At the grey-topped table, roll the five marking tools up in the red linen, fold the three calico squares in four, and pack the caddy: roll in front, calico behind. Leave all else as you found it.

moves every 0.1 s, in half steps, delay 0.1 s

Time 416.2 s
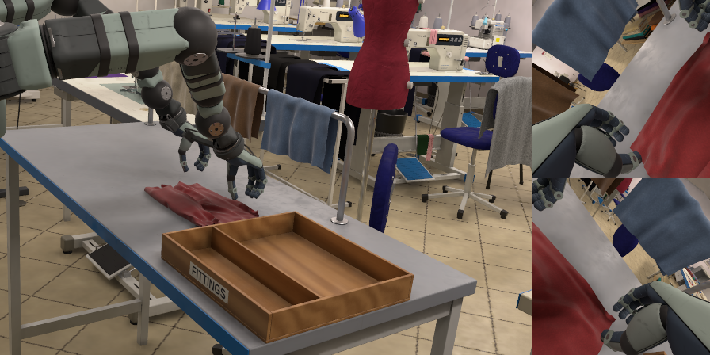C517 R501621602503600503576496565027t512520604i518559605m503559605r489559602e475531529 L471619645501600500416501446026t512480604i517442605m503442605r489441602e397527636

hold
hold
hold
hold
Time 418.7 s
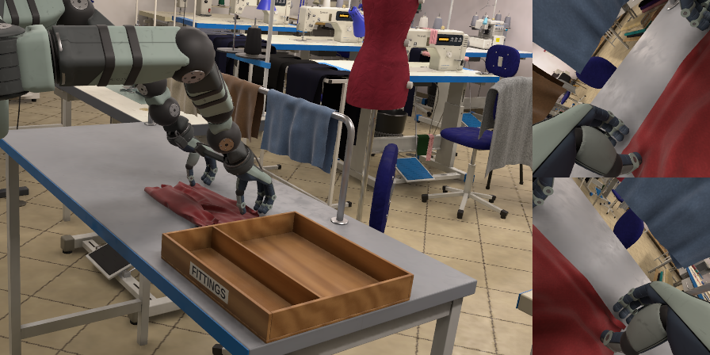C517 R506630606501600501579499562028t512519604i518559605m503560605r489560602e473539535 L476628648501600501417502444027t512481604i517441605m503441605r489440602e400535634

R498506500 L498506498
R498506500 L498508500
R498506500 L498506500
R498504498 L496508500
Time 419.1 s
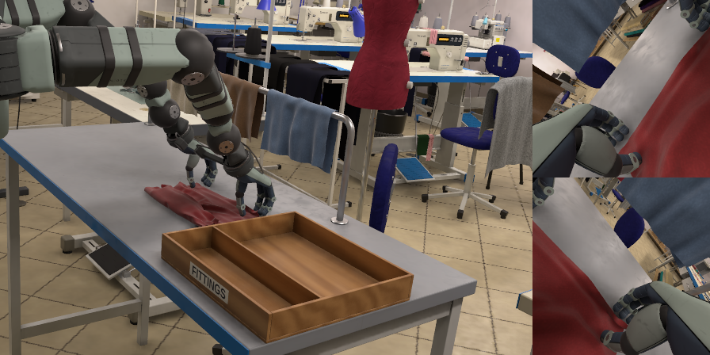C517 R506631606501600501579499562028t512519604i518559605m503560605r489560602e473540535 L476629648502600501417502444028t512481604i517441605m503441605r489440602e401536634

R498504498t501500500
L496506500
Rt501501500m500499500r500497500 Li500499500r500502500
Rt501506499i500497499m500498499r500494500 L496506498t501495500i500502500m500501500r500506500
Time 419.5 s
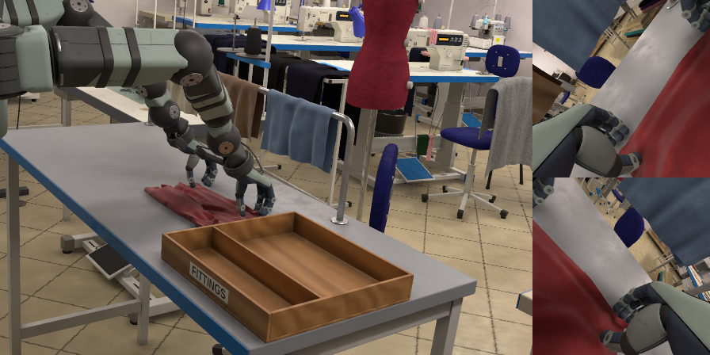C517 R506631606501600501579499562028t512519604i518559605m503560605r489559602e473540535 L476629648502600501417502444027t512481604i517441605m503441605r489440602e401536634

Rt501510498i499495499m500497499 Lt501491498i500504499m500502499
Rt501511498i499495499m500497499 Lt501489498i500505499m500503499
Ri500496500 L496504500t501492499r500502500
R496502498t500505499i500497500m500498500r500499500 L496504500t501494499i500503500m500502500
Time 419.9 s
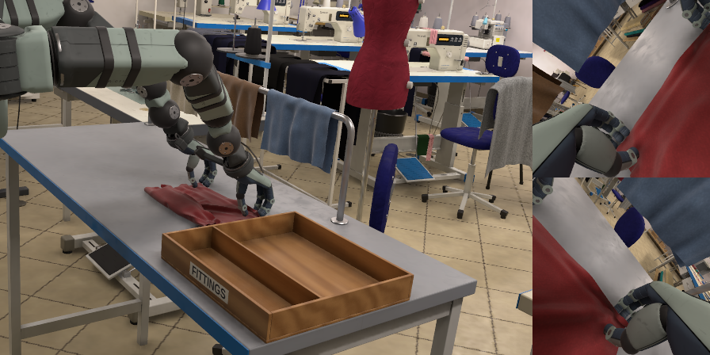C517 R507632606501600501579499562014t514529602i517554604m503556604r489554602e473540535 L476629648502600501417502444015t513472603i517445604m503443604r489446602e401536634

Rm500498500r500498500 Li500503500m500502500r500502500
R494504497498500500500t500500501 L494504497m500502500r500502500
Rt500498501i500499500r500497500 Lt500501500r500503500
Rt500496502m500500501 Lt499503501i500501500
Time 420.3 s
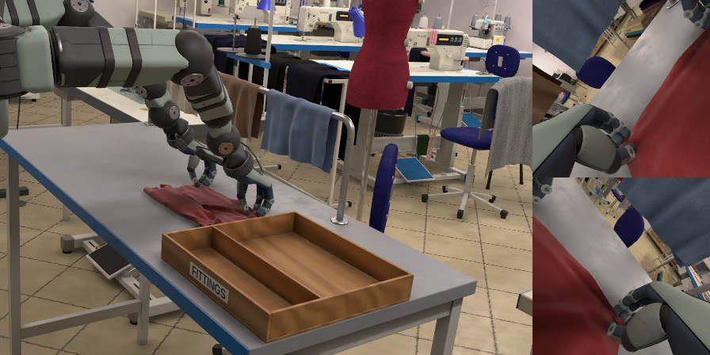C517 R506632606501600501579498562011t513530603i517553604m503555604r489552602e473540535 L476629648502600501417502444011t514469602i517446604m503445604r489448602e401536634

Ri500500501m500500501r500498500 L494506497t499504502i500500501m500500501
Rt499496501 Lt499504502i500499501
Rm500499500r500499500
R496504498r500498500 Li500500501m500501500r500502500
Rm500499500r500499500 Li501500500r500501500
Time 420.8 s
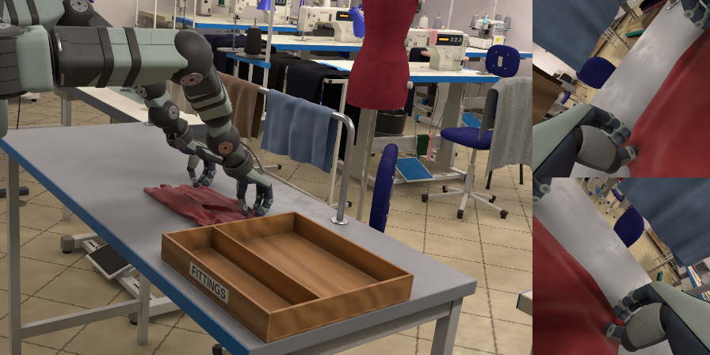C517 R506631606501600501579498562014t513527604i517553605m503554605r489549602e473540536 L476629648502600501417503444013t513471604i517446605m503445605r489450602e401536634

Rt500497501i500501500m500501500r500503500 Lt500504501i500499500m500500501r500498500
Rt500496501i500503500m500502500r500507500 Lt500506501i500497500m500498500r500494500
R494504495t500495501m500503500r500507500 L494506497r500493500
Ri500503500r500505500 Lt499507501m500497500
Rt500494501i501503500 Lt499508501m500499500
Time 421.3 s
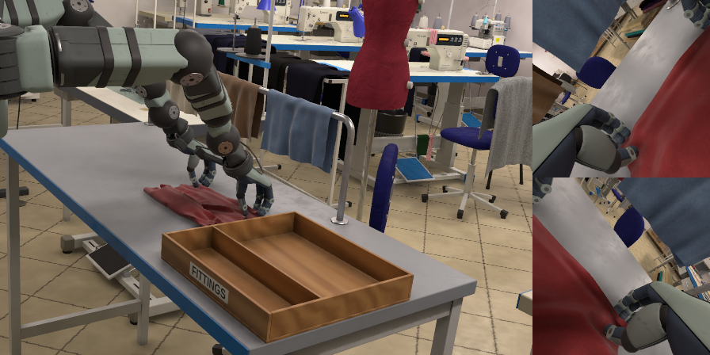C517 R506631605501600501579499562017t513526604i517555605m503556605r489555602e473540535 L476629648502600501417502444016t513473604i518445605m503444605r489444602e401536634

Rt500495501i501501500m500499500r501500500 Lt499506501m500501500r500501500
Rt500495501i500499500r500499500 L494506497t499506501r500501500
Rt500499501i500497500m500498500r500498500 L492506497t500503501m500500501r500502500
Rt500502500i500499500m501500500r500496500 Lt500497500i500502500m500500499r500505500
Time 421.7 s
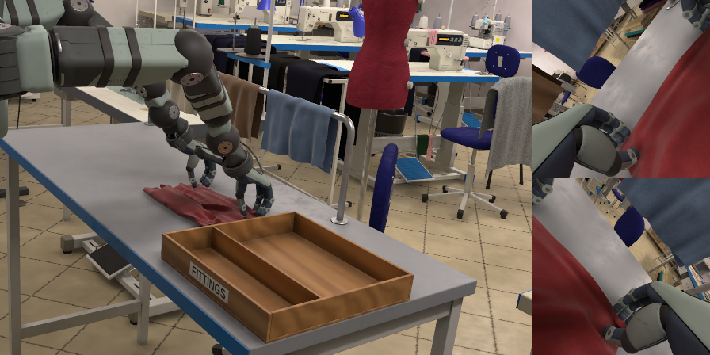C517 R506631605501600501579499562019t513525604i518556605m503556605r490556602e473540535 L476629648502600501417502444019t513475604i517444605m503445605r489444602e400536634

R494504495t501507498i500497499m500499499r500496500 Lt501493499i500505499m500501500
Rt501510497i500495498m500498499r500496500 L494506497t501490498i500507499m500503499
Rt501507498i500497499r500498500 Lr500502500
Rt500505499i500497500 Lt501493498i500504499m500503499r500502500
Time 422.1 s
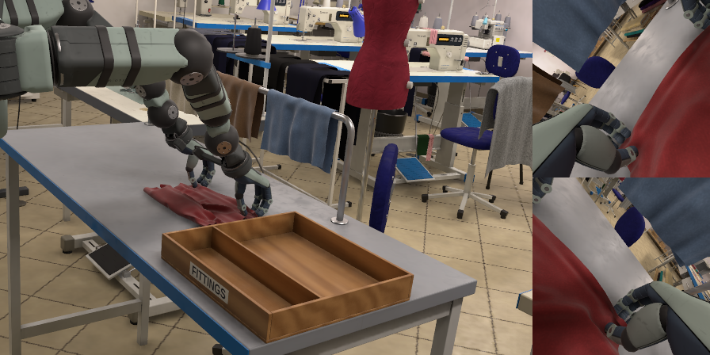C517 R506632605501600501579499562009t513532602i518552604m504554604r490552602e473540535 L475629648502600501417502444009t513469603i518449604m503446605r489449602e400536634

L494504497t500496499i500503499m500503500r500503500
R496502498m500499500r500499500 Lt500499500m500502500
Rt500502500i500498500 L494504497t500499500
Rm500498500r500498500 L494506497i500502500m500501500r500501500
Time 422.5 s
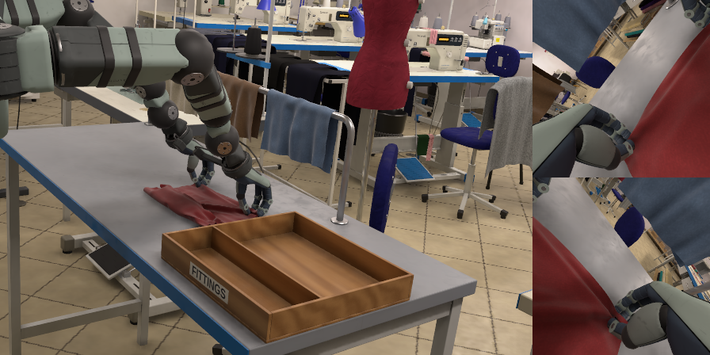C517 R506632605501600501579498562004t514535602i518551604m504552604r490550602e473540535 L475630648502600501417502444001t514464602i518452604m504449604r489452602e400536634

R494504497t500502499 Lt499500500i500501500r500501500
Rt500502499i499497499m500498500r500498500 Lt500502501i500500501
Lt500498500i500502500m500501501r500501500
R496504496 Lt500497499m500501500r500501500
R496504496t500501500 L492506495t500496499i500503499m500502500r500502500
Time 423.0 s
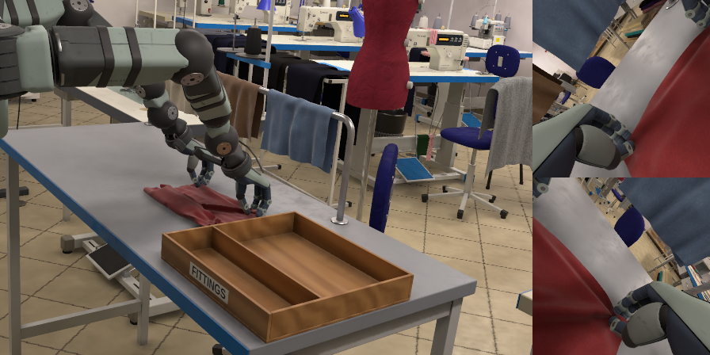C517 R505632605501600501579498562000t514537601i517549604m504550604r490548602e473540535 L475629648502600501417503444001t513464602i518452604m504450604r489453602e400536634

Lm500502500
R494504495
Lt500496499i500504499
Rm500499500 L492506495m500501500r500501500
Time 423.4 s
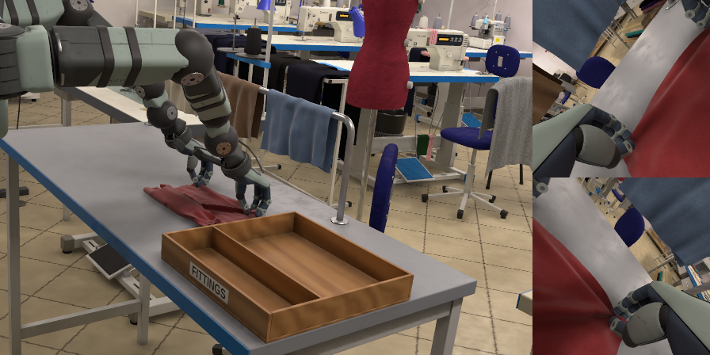C517 R505632605501600501579498562000t513537601i517550604m504550604r490548602e473539535 L475629648502600501417503444000t513464602i518452604m504451604r489454602e400536634

R496504496
R494504495 Li499505499m500502500
Rt500502500r500499500 Lr500501500
R494504495 L492506495t500496498
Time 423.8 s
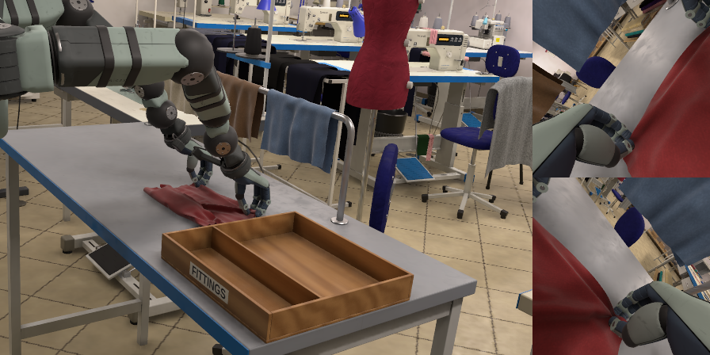C517 R505632605501600501579498562000t513537601i517550604m504550604r490548602e473539535 L475629647502600501417503444000t513463602i518452605m504452604r489455602e400536634

Ri500497500 Lt501495498i500506498r500501500
R496504496m500499500 L492506497m500501499
hold
Rt500503499i500496499r500499500
Rm500499500 Lm500501500
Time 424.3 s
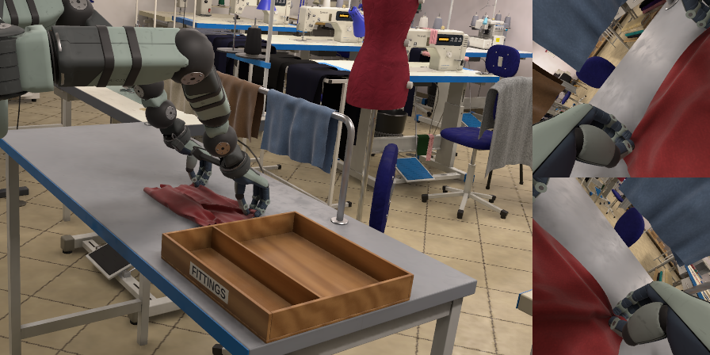C517 R505632605501600501579498562000t513538602i517549604m504548604r490546602e473539535 L474629647502600501417503444000t513463602i518452605m504454604r490456602e400535634

hold
Rm500499500r500499500
hold
Ri500496499m500499500
hold
R494502495 L494504497
R493498493 L494500497
R493490493i500496499 L494492497
R491482493m500499500 L496484500500500502500
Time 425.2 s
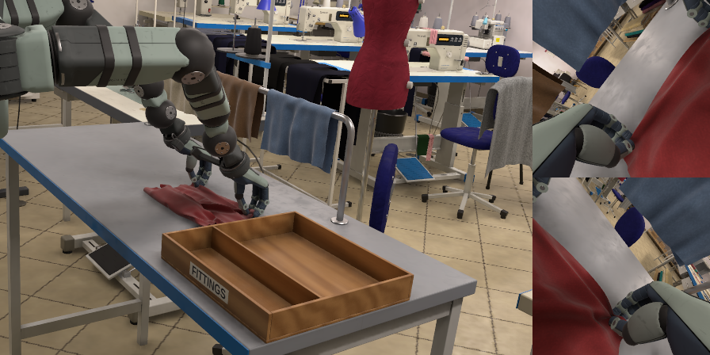C517 R504631604501600501579499562000t513538602i517549605m504548604r490546602e474538534 L474629647502600501417502444000t513463602i518452605m504454604r490456602e400535634

R489474493500500498500t501503499r500499500 L494474497
R487468491i500496499 L491468493
R487466489502500498500 L487466493502500498500
R485466489t500504499 L485466490
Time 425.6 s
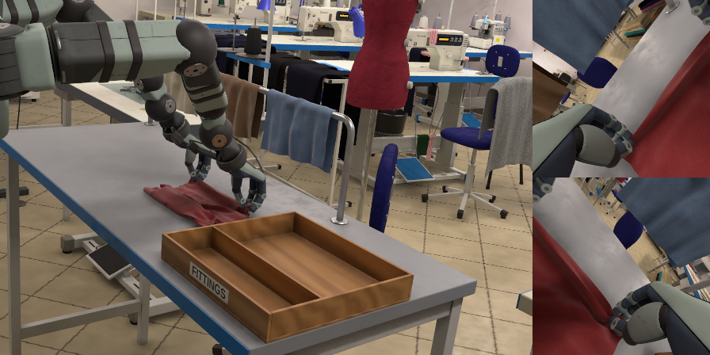C517 R502626602502600501579498562000t513538602i518548605m504547604r490545602e474533531 L473624646501600501417502444000t513463602i518452605m504454604r490456602e398529635

R481470488500500498500m500499500 L483468488502500498500
R479472486502500496500 L481470486
R477472484i500495499r500499500 L477474484502500496500
R476474482502500498500t500504498i500495498 L476476482
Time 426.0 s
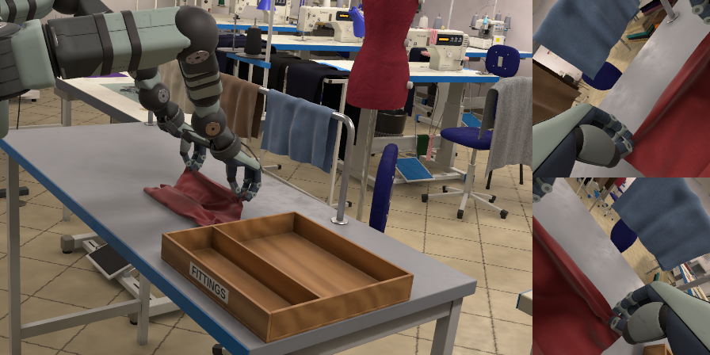C517 R499620600504600503579495562000t513538602i518548605m504547604r490545602e475528528 L469617644503600503417504444000t513463602i518452605m504454604r490456602e395523636

R476478482502500496500m500499499 L474478481502500496500
R474482481502500496500t501505498 L472480481502500496500
R472486479502500496500 L470484481502500496500
R470488479502500496500m500499500 L472486479502500496500
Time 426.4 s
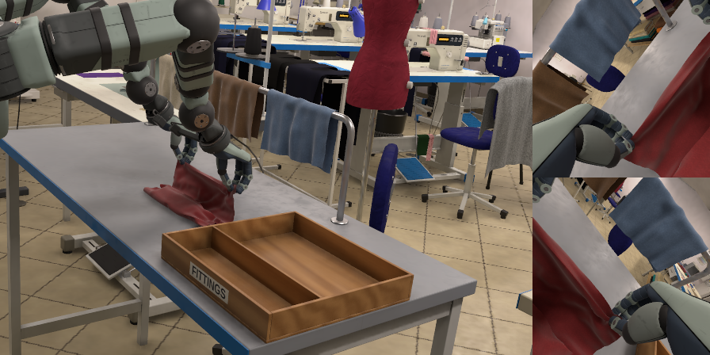C517 R493615596506600505578493562000t513538602i518548605m504546604r490544602e475524524 L464613640506600504417507444000t513463602i518452605m504454604r490456602e392518637

R470492479502500496500 L470492477502500496500
R470494477502500496500e503500490 L470494477504500496500
R470498477503500494500e505506490 L468498479504500496500
R468502477503500494500e502504496 L468502477502500496500
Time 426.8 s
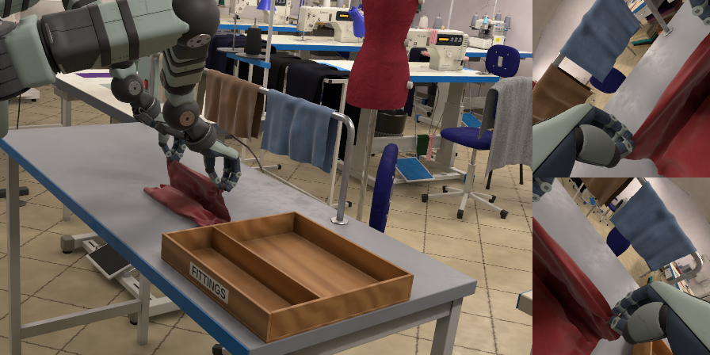C517 R487614592509599507578489561000t513539602i518548605m504546604r490544602e475523522 L458612636509599507418511444000t513463602i518452605m504454604r490456602e390515637

R470506479502500496500 L470506479503500494500
R470510479502500496500 L470508479
R470514481504500496500 L470512479502500496500e504512504
R472516481502500496500 L472516479502500496500
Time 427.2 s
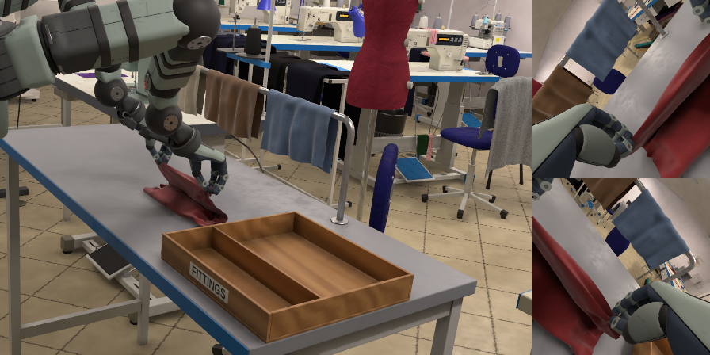C517 R481615587512599509578485561000t513539602i518548605m504546604r490544602e475523522 L452613631512599509418515445000t513463602i518452605m504454604r490456602e390516637

R474520481502500496500 L474518481502500496500
R476522482502500496500 L476522482502500496500
R479522484502500496500 L477520484502500496500
R481520486 L481518486
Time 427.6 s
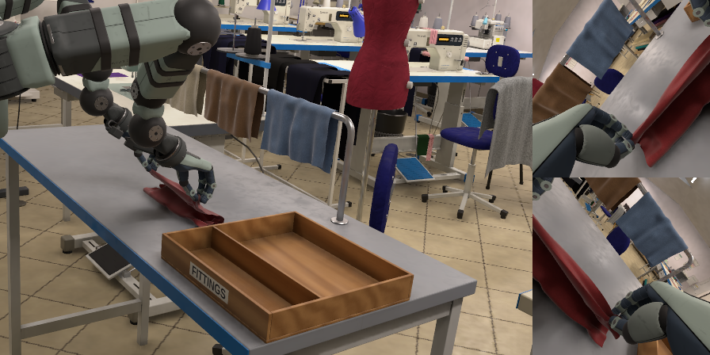C517 R476620583515598511577481561000t513539602i518548605m504546604r490544602e476527525 L447618627515598510419518445000t513463602i518452605m504454604r490456602e393520637

R485514490502500498500 L485514489502500498500
R487510493 L489512493
R491506493 L492508495
hold
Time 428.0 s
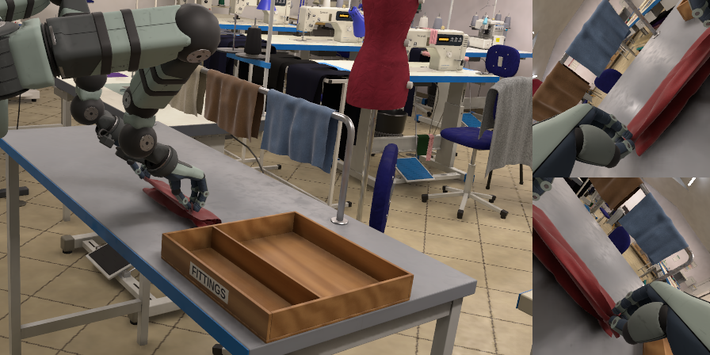C517 R474623582516598513577480561000t513539602i518548605m504546604r490544602e475529527 L444621626516598511419520445000t513463602i518452605m504454604r490456602e395522636

L496498498
hold
hold
R496502498 L496502498
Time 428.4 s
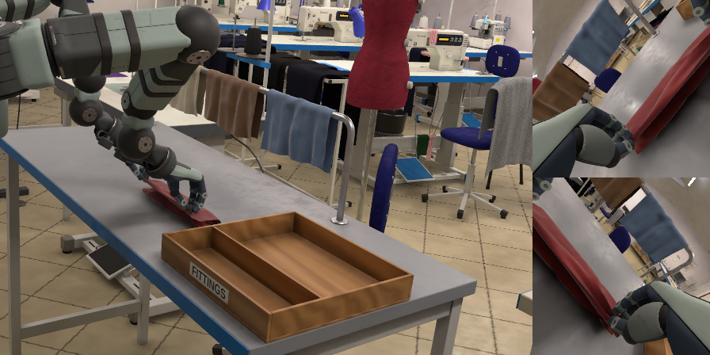C517 R473623581516598512577480561000t513539602i518548605m504546604r490544602e476529527 L444621625516598511419520445000t513463602i518452605m504454604r490456602e395522636

R494506497 L494504497
R492510495 L492508495
R493512493498502500500 L491512493
R493514493 L491514493
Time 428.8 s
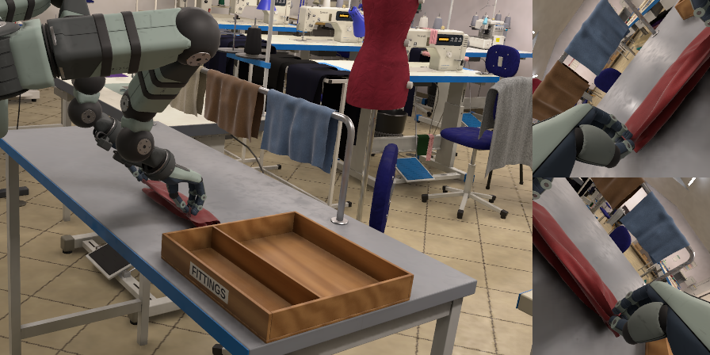C517 R473625581516598512577480561000t513539602i518548605m504546604r490544602e475531528 L443622625516598511419520445000t513463602i518452605m504454604r490456602e396524636

R492512495 L490512495498500500500
R492514495 L492512497
R492514495498500502500 L492514495
R494512495 L494514495500500502500
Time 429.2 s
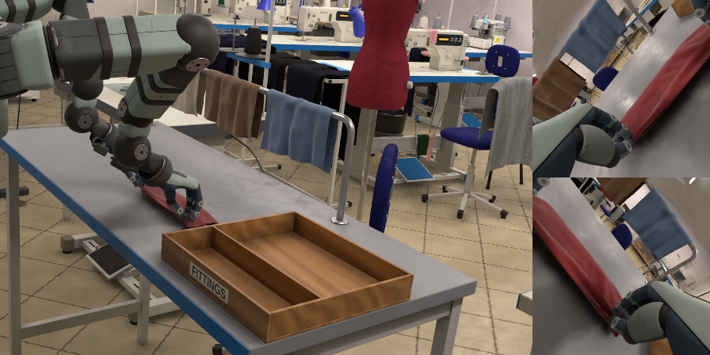C517 R472628580515598511577481560000t513539602i518548605m504546604r490544602e475533529 L442626624516598511419519445000t513463602i518452605m504454604r490456602e396526636

R496510496 L496510498
R496508498 L496506498
R496504498 L496504498
hold
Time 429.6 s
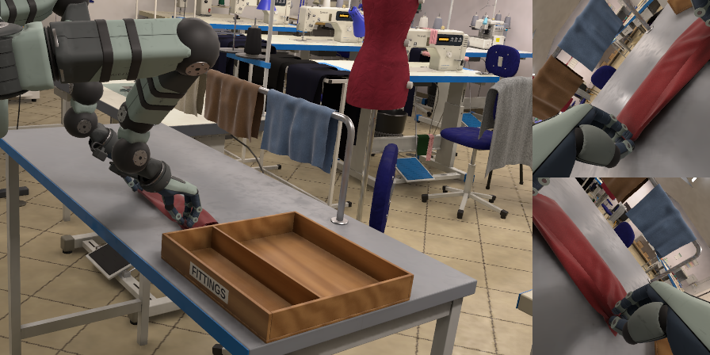C517 R471630579515598511578482560000t513539602i518548605m504546604r490544602e475535529 L441628624515598510419518445000t513463602i518452605m504454604r490456602e397528636

R496500500 L498500498
hold
hold
L498498498498500500500
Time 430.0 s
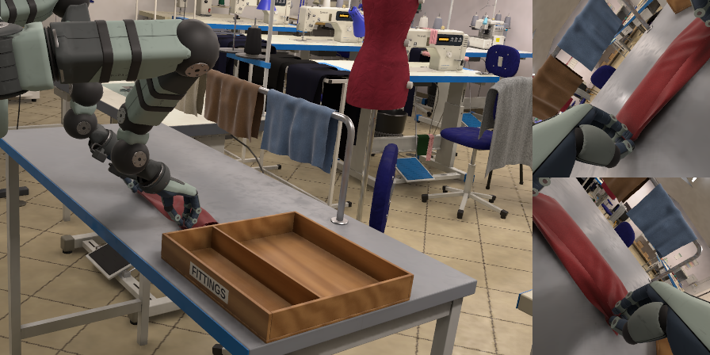C517 R471631579515598511578482560000t513539602i518548605m504546604r490544602e475535529 L441628624515598511419518445000t513463602i518452605m504454604r490456602e397528636

hold
hold
hold
hold
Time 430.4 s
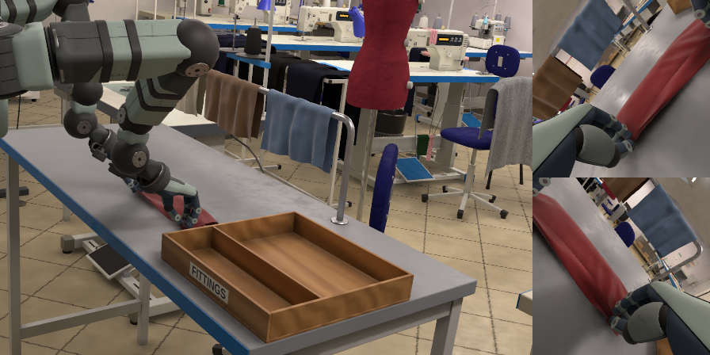C517 R471631579515598511578482560000t513539602i518548605m504546604r490544602e475535529 L441628624515598510419518445000t513463602i518452605m504454604r490456602e397527636

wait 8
R496498498500500502500 L496498500500500502500
R496496498498500504500t500504499 L496498498500500504500
R494496495497500506500t500501500i499497499m500501500r500501500 L494498495498500504500t500498499i499504499m500499500r500499500
R494496495495500506500t500495502i499500500m500502501r500504500 L494496495495500506500t500504501i499500500m500498501r500495500
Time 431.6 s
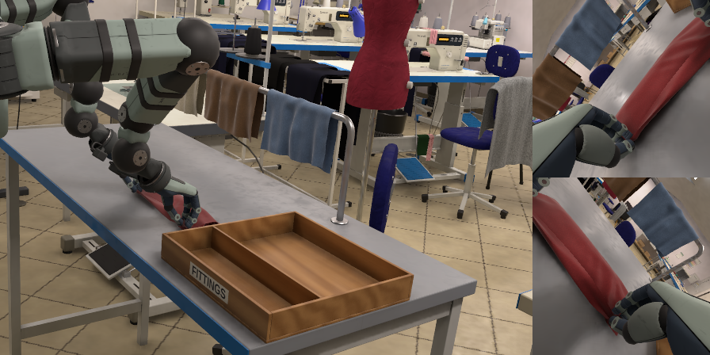C517 R470630579512599509578485561000t513538602i518548605m504546604r490544602e476534528 L441628623513599509418516445000t513463602i518452605m504453604r490456602e396527636

R494496495495498506500t499488502i500505501m500506501r500508500 L492496497495500508500t499510502i500495500m500494501r500491500
R492494495495498508500t500490502i500502501m500503501r500506500 L492496495495500508500t500508502i500497501m500497501r500494500
R489494493493500511500t500490501i500505500m500505500r500507500 L491496493493500509500t500509501i501494500m500495500r500493500
R487492493489500515500t500497500i500501500m500501500r500502500 L489492491491500513500t500503500i500498500m500499500r500498500
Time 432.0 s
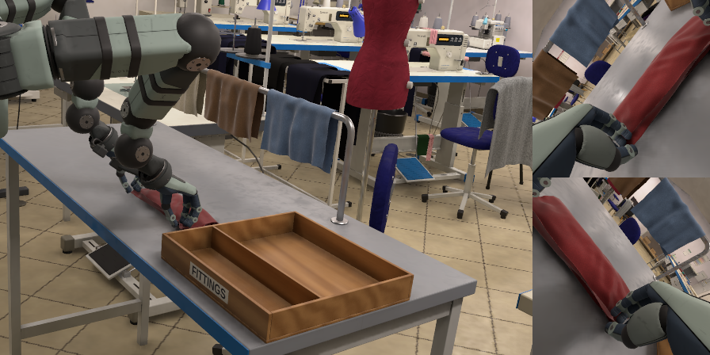C517 R469630578506600505578492562011t513528604i518551605m503551605r490551602e476531527 L439628622507600504417508444010t513472604i517449605m503449605r489448602e395525637

R487486491489500515500t500496500i500504500m500504500r500504500 L487486491488500517500t500505500i500496500m500495500r500496500
R487478491489500513500t500499500i500501500m500501500r500501500e502482484 L487480491488500517500t500501500i500499500m500498500r500499500
R490474495493500509500t500495500i500504500m500505500r500504500 L492474495t500505500i500496500m500495500r500496500
R498472500t500498500i500501500m500502500r500501500 L498472500498500504500t500502500i500498500m500499500r500498500
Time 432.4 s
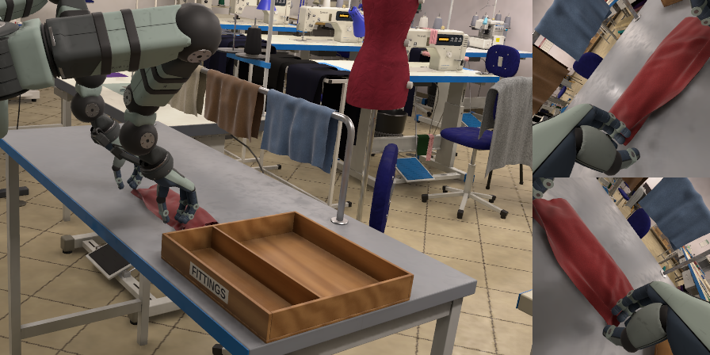C517 R467626576496600498578504562017t513525604i518554605m503554605r490554602e476527524 L437624621497600497417496444017t513476604i518446605m503445605r489445602e392519638

R506476505t500495500i500505500m500505500r500505500 L508476505t500505500i500495500m500496500r500495500
R513480509t500499500i500502500m500501500r500502500 L513480509500500500500t500502500i500498500m500498500r500498500
R517482514500500498500t500495500i500505500m500504500r500505500 L517484514502500496500t500505500i500495500m500495500r500495500
R519484516502500496500t500498500i500501500m500501500r500501500 L519486514t500502500i500499500m500498500r500499500
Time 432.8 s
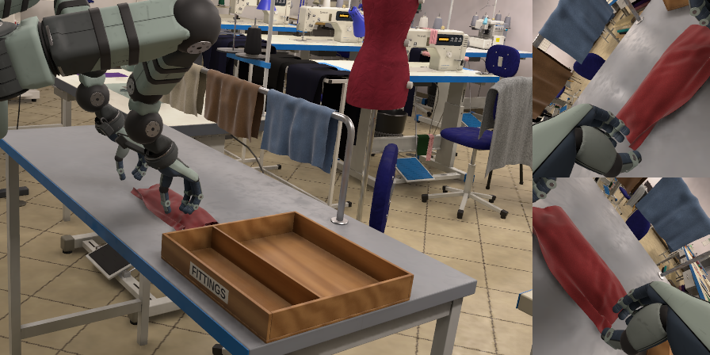C517 R469622578497600498579504562024t513521604i518558605m503558605r490558602e476524523 L439620623497600497417496444025t513479604i518442605m503442605r489441602e390516638

R519486514502500496500t500495500i500504500m500504500r500504500 L519486514502500496500t500504500i500496500m500496500r500496500e495502506
R519488514502500496500t500499500i500501500m500501500r500501500 L519486514502500496500t500502500i500498500m500499500r500499500
R519490514502500496500t500496500i500504500m500504500r500504500 L519492514502500496500t500504500i500496500m500497500r500497500
R519492514502500498500t500499500i500501500m500502500r500501500 L521494516502500496500t500502500i500498500
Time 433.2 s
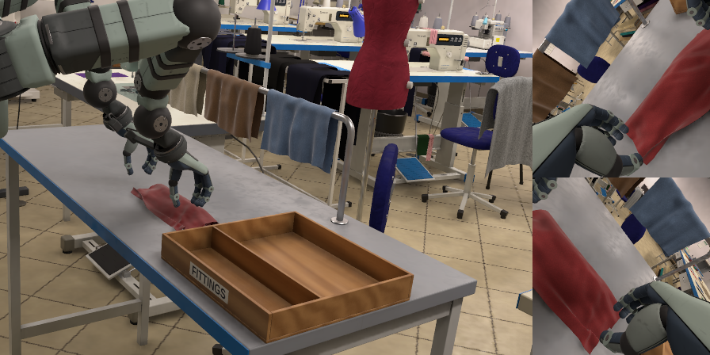C517 R474619581499600499578501562030t512518604i518561605m503561605r490561602e475523522 L444617626499600499417499444032t512483604i518438605m503439605r489438602e389516638

R521496514502500498500t500497500i500503500m500503500r500503500 L521496516t500502500i500498500m500498500r500498500
R521498516502500498500i500501500r500501500 L521500516502500498500t500502500m500498500r500498500
R521502516502500498500t500498500i500502500m500502500r500502500 L521502514502500496500i500499500
R521502516502500496500 L521502514
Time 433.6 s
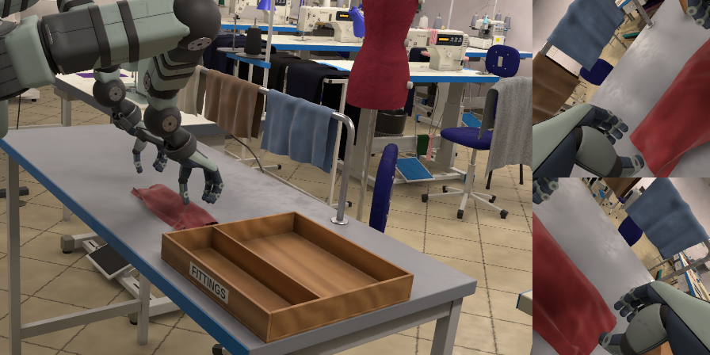C517 R479619585500600501579499562036t512515604i518563605m503564605r489564602e476523522 L449617630501600500417501444036t512485604i518436605m503436605r489436602e390517639

R517500512t500499500 L517500514502500498500
R513500509502500498500 L513500511
R509500507 L509500507500500498500
R508500505 L508500505
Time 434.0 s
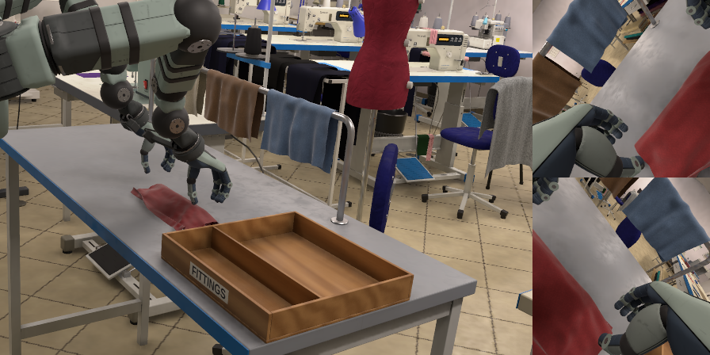C517 R483620587502600502579497562037t512515604i518564605m503564605r489564602e476524523 L452617632502600501417502444037t512486604i518436605m503436605r489435602e390518639

hold
hold
hold
R500504500 L500504498
R502510500 L500510500502500500500
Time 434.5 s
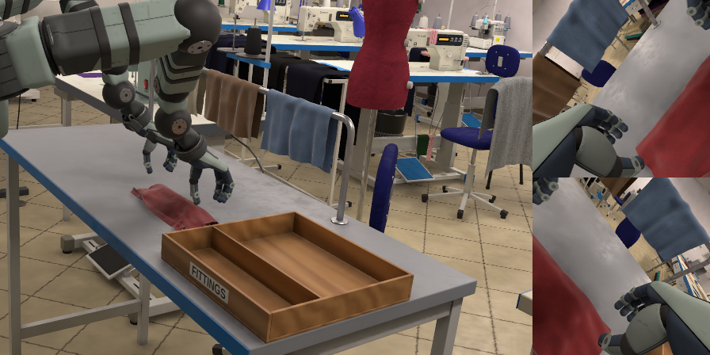C517 R483620588502600502579497562037t512515604i518564605m503564605r489564602e476525523 L453618633503600501417503444037t512486604i518436605m503436605r489435602e390519639

R504518502 L502518502
R504524502 L502524502
R502526502e506530503 L502526502
R500526500e504524500 L500526502
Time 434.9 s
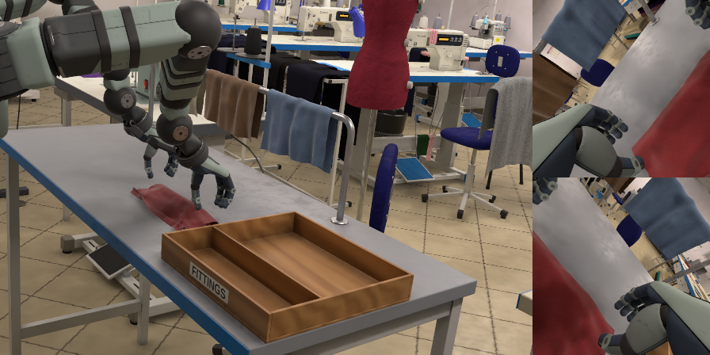C517 R484624588502600502579497562037t512515604i518564605m503564605r489564602e476529524 L454622633502600502417503444037t512486604i518436605m503436605r489435602e393522638

R500522498e502518504 L498522500
R498518500 L498518500
R498512500 L498512498
R498508500 L498508498
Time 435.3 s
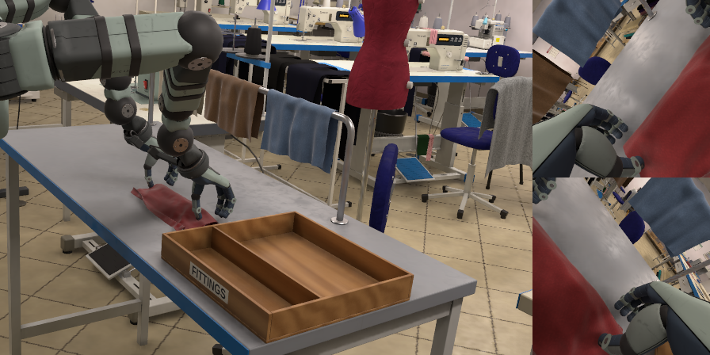C517 R484629589502600502579498562037t512515604i518564605m503564605r489564602e477532525 L454627634502600502417503444037t512486604i518436605m503436605r489435602e394526638

R498504500 L498504498
hold
hold
hold
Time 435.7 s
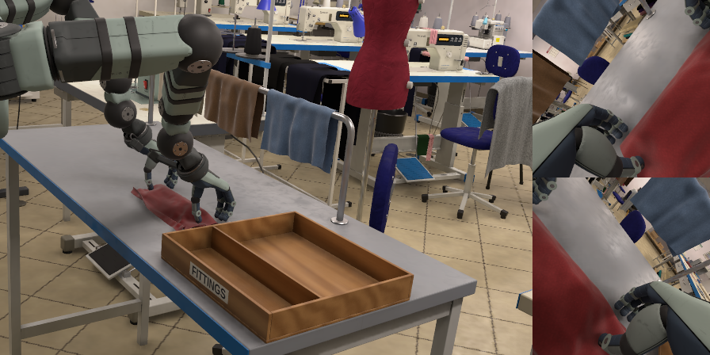C517 R484630589502600502579497562037t512515604i518564605m503564605r489564602e477532525 L454628633502600502417503444037t512486604i518436605m503436605r489435602e394526638

R498500498 L498500500
R498502498 L498502500
R498504498 L498506500
R498506500 L498506500
R498506500 L498506500
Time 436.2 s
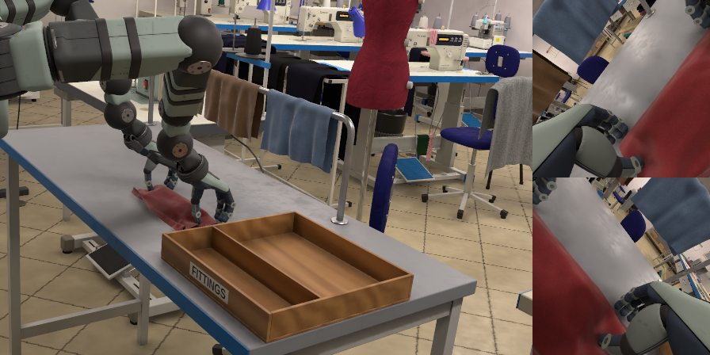C517 R484631589502600502579497562038t512514604i518564605m503564605r489564602e477533525 L454629633502600502417503444037t512486604i518436605m503436605r489435602e394527638

R498508498 L498506500
R498506498 L498508500
Rt501500501
Lt500500501
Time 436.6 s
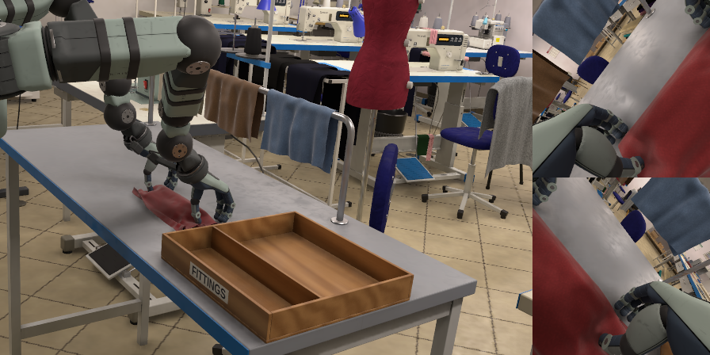C517 R484631589502600502579497562037t512515604i518564605m503564605r489564602e477533525 L454629633502600502417503444037t512486604i518436605m503436605r489435602e394527638

R498504498 L498506500
Rt502499500 Lt501500501
hold
Lt501499500
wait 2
Rt501500500i500499500m500499500r500499500 Lt501497500i500501500m500501500r500503500
L496506498t501492499i500504500m500502500r500506500
Rr500498500 Lt500499500i500500501m500501500r500502500
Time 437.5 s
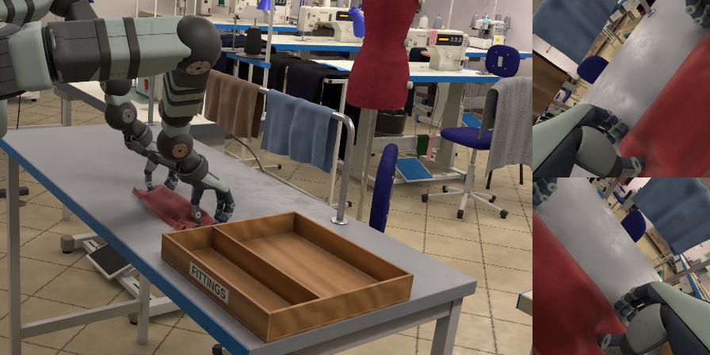C517 R484631589502600502579497562037t512515604i518564605m503564605r489564602e477533525 L454629634502600502417503444037t512486605i518436605m503436605r489437602e394527638

Rt501505500i500497500m500499500r500495500 Lt501495500i500502500m500501500r500503500
Rt500501500i500499500m500499500r500499500 L498504500t500500501m500501500r500499500
Rr500498500 L496504500t501498500i500504499r500502500
Rt501505500i500497500m500498500r500496500 Lt501492499i500506499m500503500r500504500
